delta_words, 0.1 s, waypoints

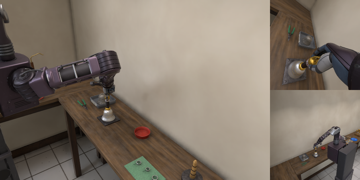R -158 609 1093, 0 100 0, -2 0 100, 21, tips 12 22 104, 20 56 105, 5 56 105, -8 34 53, -18 33 48. Base. Camera 768, 1 46 89, 100 -1 0

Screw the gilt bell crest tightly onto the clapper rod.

R down 1 cw 4 close 15t503526490i498485495m499488495r500500500l501500499 B500500500
